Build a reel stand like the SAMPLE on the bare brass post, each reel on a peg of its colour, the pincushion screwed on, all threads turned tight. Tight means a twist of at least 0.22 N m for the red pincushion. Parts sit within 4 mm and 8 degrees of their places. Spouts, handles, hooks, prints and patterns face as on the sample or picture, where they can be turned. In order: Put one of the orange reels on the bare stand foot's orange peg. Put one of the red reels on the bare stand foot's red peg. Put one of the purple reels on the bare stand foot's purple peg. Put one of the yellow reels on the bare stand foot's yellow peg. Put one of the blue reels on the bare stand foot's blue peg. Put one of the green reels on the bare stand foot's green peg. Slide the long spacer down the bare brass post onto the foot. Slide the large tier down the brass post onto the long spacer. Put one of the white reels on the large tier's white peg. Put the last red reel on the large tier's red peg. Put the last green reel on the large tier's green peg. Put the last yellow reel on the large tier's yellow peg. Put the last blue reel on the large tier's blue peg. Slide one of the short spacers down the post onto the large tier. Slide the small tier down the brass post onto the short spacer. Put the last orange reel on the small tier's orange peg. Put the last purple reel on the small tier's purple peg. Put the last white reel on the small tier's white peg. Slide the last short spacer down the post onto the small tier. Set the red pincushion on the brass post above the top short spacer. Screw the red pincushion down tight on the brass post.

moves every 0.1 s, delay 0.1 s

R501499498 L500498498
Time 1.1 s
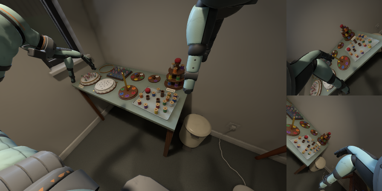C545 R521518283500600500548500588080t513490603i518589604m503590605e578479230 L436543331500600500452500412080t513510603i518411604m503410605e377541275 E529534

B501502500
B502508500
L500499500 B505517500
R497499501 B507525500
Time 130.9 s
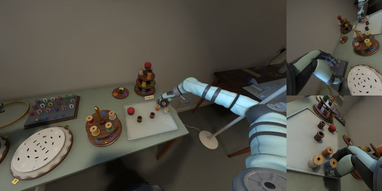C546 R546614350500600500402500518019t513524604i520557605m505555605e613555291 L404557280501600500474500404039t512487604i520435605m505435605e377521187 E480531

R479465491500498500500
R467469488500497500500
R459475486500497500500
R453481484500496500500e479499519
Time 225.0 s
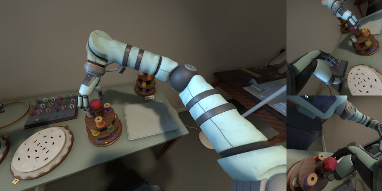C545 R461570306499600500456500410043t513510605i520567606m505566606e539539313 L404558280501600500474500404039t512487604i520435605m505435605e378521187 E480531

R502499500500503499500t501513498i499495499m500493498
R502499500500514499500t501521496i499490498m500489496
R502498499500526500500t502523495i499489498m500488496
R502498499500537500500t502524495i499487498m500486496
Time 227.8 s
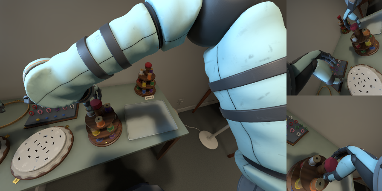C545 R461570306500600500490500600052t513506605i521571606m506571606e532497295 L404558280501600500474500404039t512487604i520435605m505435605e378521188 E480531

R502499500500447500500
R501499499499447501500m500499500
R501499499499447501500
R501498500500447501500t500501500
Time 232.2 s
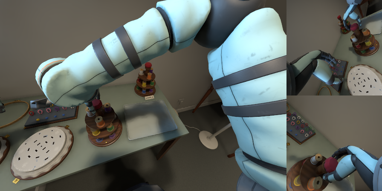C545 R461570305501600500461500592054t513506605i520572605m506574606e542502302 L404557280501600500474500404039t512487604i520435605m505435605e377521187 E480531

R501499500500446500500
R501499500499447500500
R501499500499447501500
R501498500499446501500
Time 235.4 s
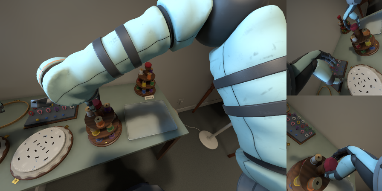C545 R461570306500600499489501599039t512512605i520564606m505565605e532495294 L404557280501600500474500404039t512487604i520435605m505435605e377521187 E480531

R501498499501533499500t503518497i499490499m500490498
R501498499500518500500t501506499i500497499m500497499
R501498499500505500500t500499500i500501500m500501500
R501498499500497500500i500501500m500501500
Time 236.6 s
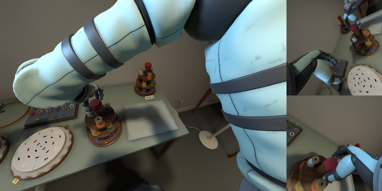C545 R461570306500600500507500600055t512505605i520573606m505573606e528493290 L404557280501600500474500404039t512487604i520435605m505435605e378521187 E480531

R502499500500455500500t500501500m500499500
R502499500499448501500
R502499500499447501500
R502498500500447501500
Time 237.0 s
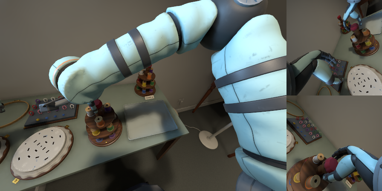C545 R461570306501600500452501588054t513506605i520573606m505573606e542501301 L404557280501600500474500404039t512487604i520435605m505435605e377521187 E480531

R501498499500447501500
R501499499500446500500
R501499500500446500500
R501499500499447501500
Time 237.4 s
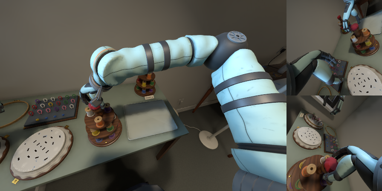C546 R462570305501600501401501515054t513506605i520573606m505573606e557521312 L404557280501600500474500404039t512487604i520435605m505435605e377521187 E480531

R501499500499447501500
R500499500499446500500
R500499499499448500500t500502500i500499500m500497500
R501498498500454501500t500505500i500496500m500495500
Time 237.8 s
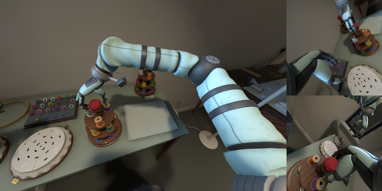C546 R461570306501600500421501439054t513506605i520573606m505572606e548535314 L404557280501600500474500404039t512487604i520435605m505435605e377521187 E480531

R501498498500464501500m500495500
R501499499500479500500t500504500i500496500m500494500
Rt500504500i500496500m500494500
R502499499t500499500i500495500m500497500
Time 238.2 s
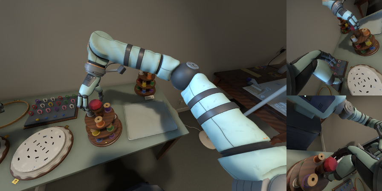C546 R461570306500600499456499410044t513511605i520569606m505567606e540537313 L404557280501600500474500404039t512487604i520435605m505435605e378521187 E480531

Ri500495500m500500499
R502499499501503500500t500505500i499498500m500496499
R502499500501513500500t501515498i499494499m500492498
R502498500500526500500t502524496i499490498m500488497
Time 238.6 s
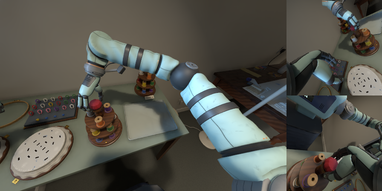C546 R461570305500600500451500413042t512511605i520566606m505565605e542537313 L404557280501600500474500404039t512487604i520435605m505435605e378521187 E480531

R502498500500538500500t502523495i499488498m500487497e529492504
R502498500500545500500t502524495i499487498m500486496
R502498499500548500500
R502498499500549501500
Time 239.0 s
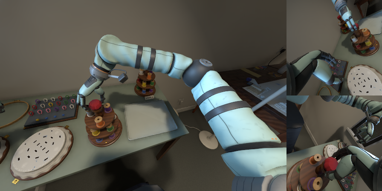C545 R461570306501600500416501446040t512513605i521565605m505565605e552533314 L404557280501600500474500404039t512487604i520435605m505435605e377521187 E480531

R502498499500548501500t503523495
R502498499500548500500
R501498499500548500500
R501498498500549501500
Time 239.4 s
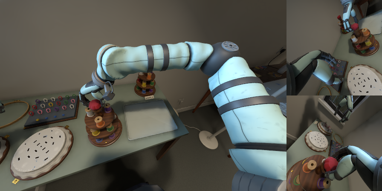C545 R461570306501600500401501517040t512512605i521565606m506565605e557519311 L404558280501600500474500404039t512487604i520435605m505435605e377521187 E480531

R501498498500549501500
R501498499500549500500t504524494
R501498499501549500500
R501498498501548500500e454470467
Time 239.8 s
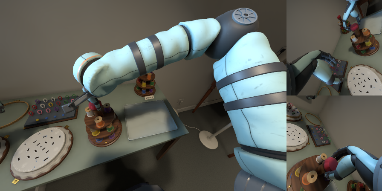C546 R461570306500600499439501579039t512512605i521565606m506565605e546504304 L404558280501600500474500404039t512487604i520435605m505435605e377521187 E480531

R501498499501548499500
R500498499501548499500
R500497499501542500500
R501497499500533500500t503518497i499491499m499490498
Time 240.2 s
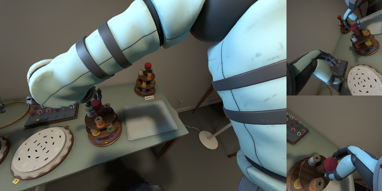C545 R462571306500600500514500599039t512512604i521565606m505565605e523492286 L404558280501600500474500404039t512487604i520435605m505435605e377522188 E480531

R501497499500518500500t502506500i500497500m500496500
Rt500499500i500501500m500501500
R501498499501497501500t500499500i500501500
R500498499500492501500t500499500i500502500m500501500
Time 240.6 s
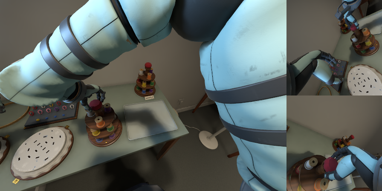C545 R462570306500600500536500593042t512511605i521566606m505566606e520492283 L404558280501600500474500404039t512487604i520435605m505435605e377521187 E480531

R501498499500481500500t500498500i500502500m500502500
R501499499500469500500t501495500i500505500m500505500
R501499499500458500500i499505500m500507499
R502498500500451500500t501497500m500505500
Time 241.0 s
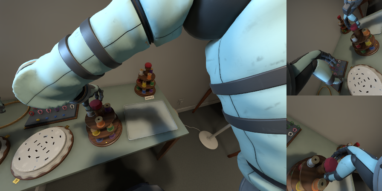C545 R461571306500600500508500600048t512508605i521569606m505569606e527493288 L404558280501600500474500404039t512487604i520435605m505435605e378521188 E480531

R502498500500448501500m500502500
R502499500499447501500
R502499500499446500500m500499500
R501499500500446501500t500501500
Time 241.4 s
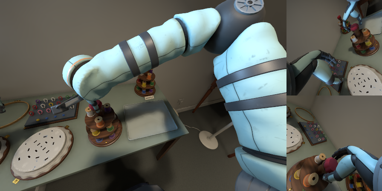C545 R461570306501600500428501569055t513505605i520572606m505574606e551508307 L404558280501600500474500404039t512487604i520435605m505435605e377521187 E480531

R501499500500447501500
R501499500500447501500
R501499500499447500500
R501499500499447500500
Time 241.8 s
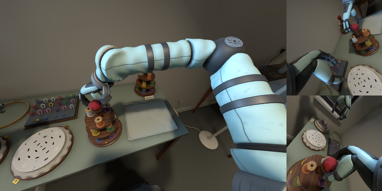C545 R461570306501600501400501495054t513506605i520572606m505573606e557525313 L404558280501600500474500404039t512487604i520435605m505435605e377521187 E480531

R500499499499446501500
R500499498499447501500t500503500i500499500m500497500
R501499498500454500500t500505500i500497500m500495500
R501498498500464500500m500495500
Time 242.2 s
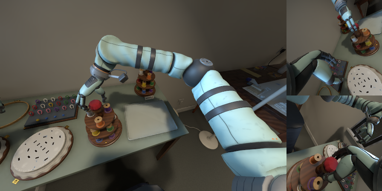C545 R461570306500600500434500425051t513507605i520572606m505571606e544536314 L404558280501600500474500404039t512487604i520435605m505435605e377521187 E480531

R501498499500479500500t500505500i500497500m500495500
Rt500504500i500496500m500495500
R502499499t500499500i500496500m500494500
Ri500495500m500500499
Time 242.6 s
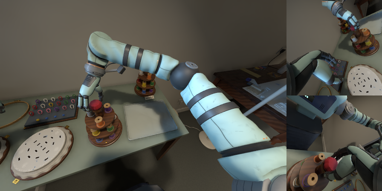C545 R461570306500600499456499410043t513511605i520568606m505566606e540537313 L404558280501600500474500404039t512487604i520435605m505435605e378521187 E480531

Rt500501500i500499499m500499499
Rt500511499i500496499m500494498
R502499500501507500500t501521496i499491498m500489497
R502498500501520500500t502530492i499485497m500485495
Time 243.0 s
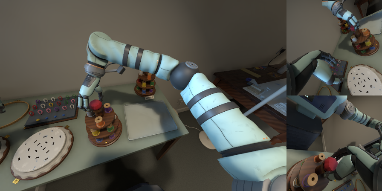C545 R461570306500600500454500411041t513512605i520566605m505565605e540537313 L404558280501600500474500404039t512487604i520435605m505435605e378521187 E480531

R502498499500532500500
R502498499500541500500t503529492i498484497m500483495
R502498499500546500500
R502498499500548501500t504529492
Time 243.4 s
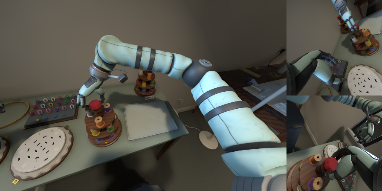C545 R461571306501600500416501446039t512513604i521565605m506565605e550535314 L404558280501600500474500404039t512487604i520435605m505435605e377521187 E480531

R502498499500548501500
R502498499500548501500
R501498499500544501500
R501498499500537501500
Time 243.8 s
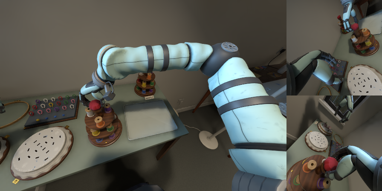C545 R461571306500600500401500515039t512513604i521565605m506565605e558521312 L404558280501600500474500404039t512487604i520435605m505435605e377521187 E480531

R501498499500534500500
R501498499500534500500
R501498499500534500500t505530491
R501498499500534500500
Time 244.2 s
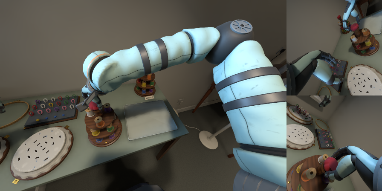C545 R461571306500600499426500568039t511513604i521565605m506565605e550507306 L404558280501600500474500404039t512487604i520435605m505435605e377521187 E480531

R501498499501535500500
R501498499501535500500t507530491m499484495
R501498499501529500500
R501498499500520500500
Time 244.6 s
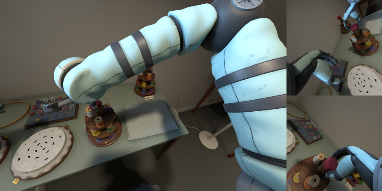C545 R461571306500600500462500593039t510513604i521564605m506565605e541500300 L404558280501600500474500404039t512487604i520435605m505435605e377521187 E480531

R501498499500515500500t509530491
R502498499500513500500
R501498499500499500500t511530491
hold
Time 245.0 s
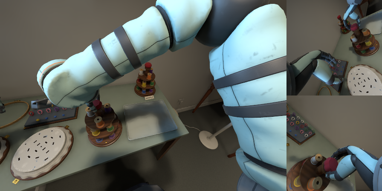C545 R461571306500600500480500598039t509513604i521564605m506565605e534496295 L404558280501600500474500404039t512487604i520435605m505435605e377521187 E480531

hold
R501499499500501500500
hold
Rt509528493i497486498m499485496
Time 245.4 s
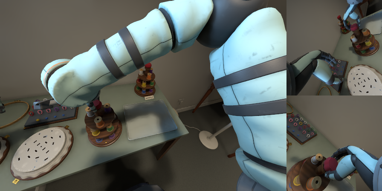C545 R461571306499600500476500597039t511513604i521565605m506565605e535497297 L404558280501600500474500404039t512487604i520435605m505435605e377521187 E480531

Rt504513498i499494499m499493498
Rt500499500i501500500m501500500
Rt500499500i500501500m500501500
R501498499t501499500i500502500m500501500
Rt501499500i499502500m500502500
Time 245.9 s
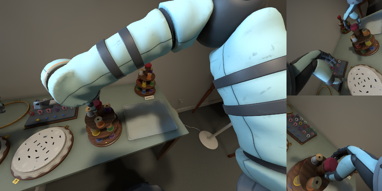C545 R461571306499600500476500597043t510511604i521566605m506566605e535497296 L404558280501600500474500404039t512487604i520435605m505435605e377521187 E480531

Rt501497500i500504500m500503500
Rt501492500i500508500m500509500
Rt501494500i499506500m500507500
Rt501497500i499503500m500503500
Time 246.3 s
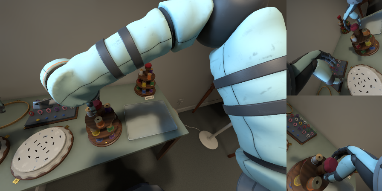C545 R461571306500600500476500597056t512504604i521573605m506574605e535497296 L404558280501600500474500404039t512487604i520435605m505435605e377521187 E480531

Rt501500500
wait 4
R502499499
hold
hold
R501498499t500502500i500499500m500499500
Rt500506500i500495500m500495500
R501498499
R501498499t500505500i500495500m500495500
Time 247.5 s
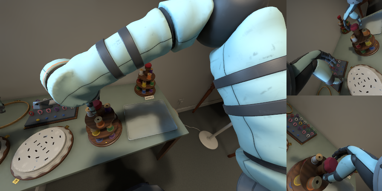C545 R461571306500600500477500597053t513506604i520572605m506572605e535497296 L404558280501600500474500404039t512487604i520435605m505435605e377521187 E480531

Rt500505500i500495500m500495500
Ri500495500m500495500
Rt500500501i500499500m499500500
Rt500508499i499497499m500496499
R501498499500502500500t501518497i499492499m500492498
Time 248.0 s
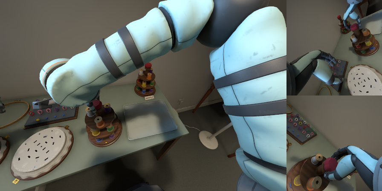C545 R461570306500600500476500597043t513511605i520567605m505567605e535497296 L404558280501600500474500404039t512487604i520435605m505435605e377521187 E480531

R501498499500511500500t502527493i499487498m500487496
R502498499500520500500t503528492i499485497m499486496
R501498499501524500500t504530492i498484497m499484496
R502498500500526499500t507529492
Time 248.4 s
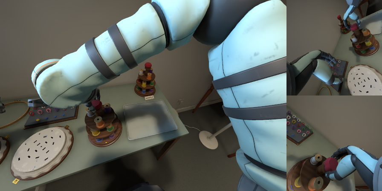C545 R461570305500600500492500600039t509514604i521566605m506567605e531495293 L404558280501600500474500404039t512487604i520435605m505435605e377521187 E480531

R503498500500526500500m499483495
R503498499500524500500t511530491
R503498499500515500500
R502498499500506500500t514530491
